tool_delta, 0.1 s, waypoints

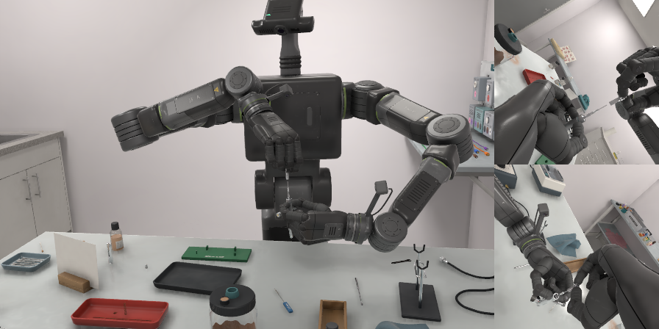R 74 256 927, 8 100 -4, 53 -8 -84, 0, tips 17 36 106, 19 54 108, 6 44 68, -10 41 60, -22 40 55. L 70 325 939, -70 -21 68, 70 -2 72, 0, tips 19 -36 106, 19 -55 108, 7 -45 62, -11 -43 55, -23 -42 51. Base. Camera 502, -1 24 97, 100 4 0

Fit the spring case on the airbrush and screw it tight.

R499500502499501500500t500502499i501497498m500500500l500500500 L500500500t502481489i505520482m500500499r501500500l501500499 B500500500
